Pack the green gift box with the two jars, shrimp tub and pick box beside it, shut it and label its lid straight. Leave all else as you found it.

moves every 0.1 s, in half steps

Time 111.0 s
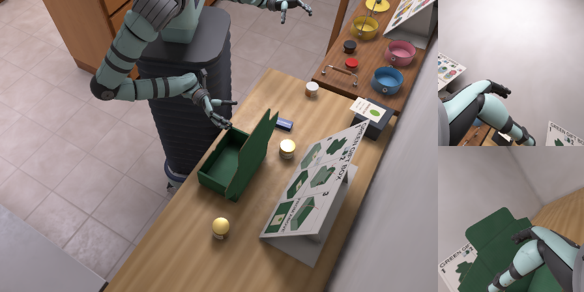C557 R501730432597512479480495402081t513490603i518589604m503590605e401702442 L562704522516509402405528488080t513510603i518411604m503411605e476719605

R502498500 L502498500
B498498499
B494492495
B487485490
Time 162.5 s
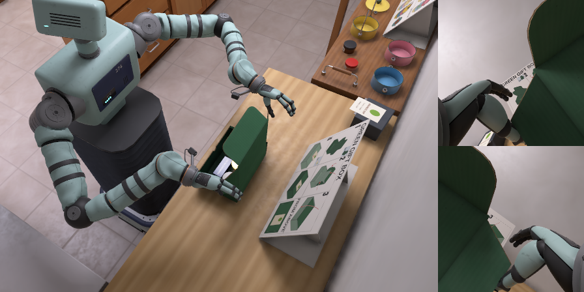C557 R497735362563576485563438454070t507498604i518581605m503580605e389733348 L542735434541576450430562536070t509502604i517419606m503420606e493722538

R482498539t512500501 L456496495t508500501e500502498
R488498539t511500500 L458498493t507500501
R491498542 L461500490
R496498540502498500500t506501500 L463498486500500502500t505500500
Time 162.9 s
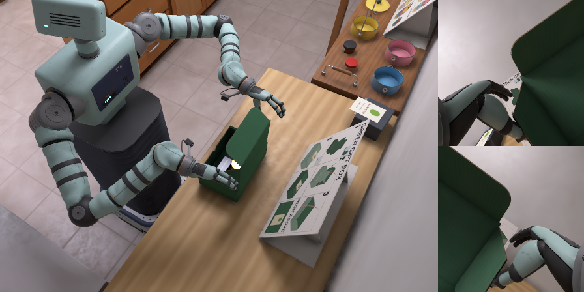C557 R495735371563576485563438453071t516497604i518581605m503580605e390737350 L533735432541576450430562536070t514502605i517419606m503420606e493724538

R500496536504496500500 L467494484500504504500t503500500
R504494528510490503500t502501500 L477494483497512510500
R507494520516480503500t501501500e499478488 L485496483495522516500t501500500
R509494515520474503500t497502500i500498500 L491496485495526520500t499497500i500503500m500503500
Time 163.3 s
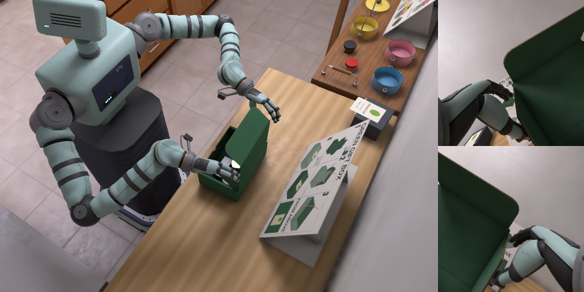C557 R497735377563578499570443456070t516498604i518581605m503580605e391736351 L529735428528578444430556543070t514502605i517420606m504420606e494723537

R511496513522470503500t497507501i500495501m500498500 L493496484495528522500t498497500
R511496513522470503500t498511501i500492501m500496500 L491496481495530522500t499500500i500499500m500500499
R511498511522472505500t501514501i500491501m500495500 L493496482495530520500t501495500i500501500m500501499
R511498511520474503500 L495496484495524518500t502490501i500505501m500503500
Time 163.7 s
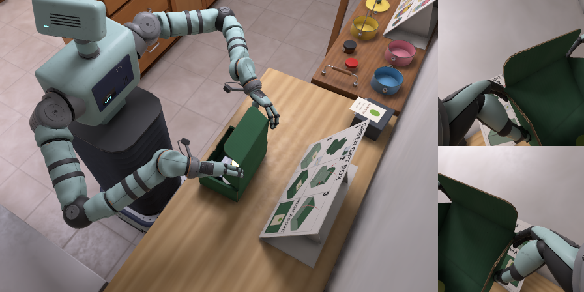C557 R499735380557578525580453464055t511508605i517573606m503576605e390730347 L527735424503578438432547556066t511500605i517421606m504422605e495715538

R511498511514480501500t502509500i500494500m500496500 L497496488495518514500t502486500i500508500m500504500
R506496506508490500500t502504500i501497500 L498496494496510508500
R502496504t502501499 Lt502490500i500505500m500503500
Ri501499499m500498499 Li501503500m500504500
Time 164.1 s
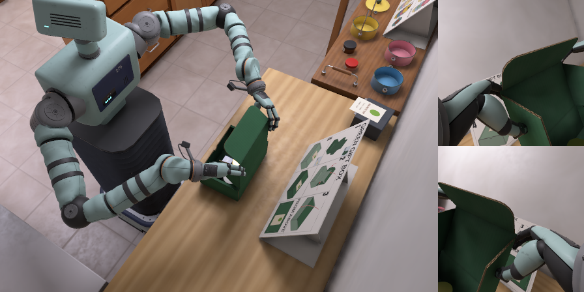C557 R501735380555577533583455466049t511510605i517570606m503573605e390727346 L527735423495577436434545560051t511491605i517429606m504426605e496711536

L498496500500500500500t502496500m500504500
R498498504t502501500i500498500m500497500 Lt502498500i500501499
Lm500502500
R493498510498498500500t502500500i500499500 L492498508t502499500i500499500m500501500
